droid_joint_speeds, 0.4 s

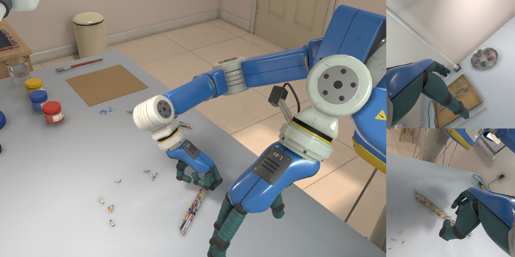R joints 24 61 -18 93 103 -101 -91, 455 -328 31, 0 0 -100, -45 89 0, 22, tips 17 21 106, 17 73 107, 6 44 74. L joints 88 33 -53 91 57 -98 68, 611 -24 279, 0 0 -100, -100 0 0, 96, tips 15 12 123, 21 -106 124, 4 -106 125. Torso joints 491. Camera 878 190 692, -50 -64 -59, -79 61 1

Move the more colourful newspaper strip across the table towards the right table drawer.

[0.04, -0.09, -0.09, -0.04, -0.08, 0.01, -0.06, 0.77, 0.000, 0.000, 0.000, 0.000, 0.000, 0.000, 0.000, 0.000, 0.000, 0.00, 0.00, 0.00, 0.00, 0.00, 0.00, 0.00, 0.00, 0.000, 0.000, 0.000, 0.000, 0.000, 0.000, 0.000, 0.000, 0.000, 0.001]
